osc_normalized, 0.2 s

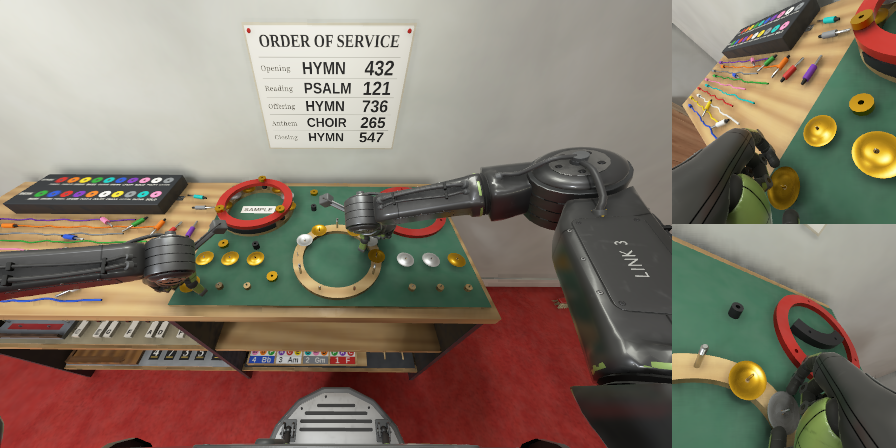R 512 -94 23, 0 1 -100, 82 -57 0, 23, tips 17 21 106, 17 73 107, 6 45 64, -10 42 57, -22 41 52. L 375 352 22, -1 0 -100, -48 -88 0, 31, tips 16 -15 107, 16 -78 108, 6 -44 74, -10 -40 66, -22 -39 60. Base. Head 0 46. Camera 103 2 515, 70 0 -72, 0 -100 0

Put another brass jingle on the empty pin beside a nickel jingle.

[0.000, 0.000, 0.000, 0.000, 0.000, 0.000, 0.83, 0.000, 0.000, 0.000, 0.000, 0.000, 0.000, 0.000, 0.000, 0.000, 0.000, 0.000, 0.000, 0.000, 0.000, 0.000, 0.000, 0.000, 0.000, 0.000, 0.000, 0.000, 0.38, 0.006, -0.008, 0.000, 0.004, 0.016, 0.000, 0.000, 0.000, 0.000, 0.000, 0.000, 0.000, 0.000, 0.000, 0.000, 0.000, 0.000, 0.000, 0.000, 0.000]
